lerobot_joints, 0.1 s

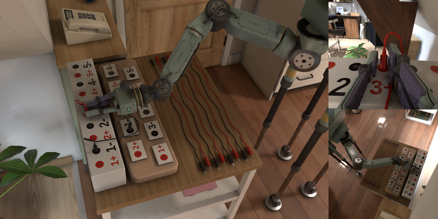R joints 39 105 -113 89 0 -44 -66, 1033 16 118, 100 2 -7, 3 -100 4, 18. Torso joints 619. Base. Camera 1041 749 920, -23 -62 -75, -95 30 4
{"j1.pos": 39.2, "j2.pos": 105.1, "j3.pos": -112.6, "j4.pos": 88.6, "j5.pos": -0.1, "j6.pos": -44.0, "j7.pos": -65.6, "grip.pos": 15, "t1.pos": 618.5, "forward.pos": 0.0, "left.pos": 0.0, "turn_left.pos": 0.0}

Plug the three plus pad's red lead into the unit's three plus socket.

{"j1.pos": 39.4, "j2.pos": 104.6, "j3.pos": -112.6, "j4.pos": 88.5, "j5.pos": -0.4, "j6.pos": -43.8, "j7.pos": -65.2, "grip.pos": 21, "t1.pos": 618.3, "forward.pos": 0.1, "left.pos": 0.0, "turn_left.pos": 0.0}
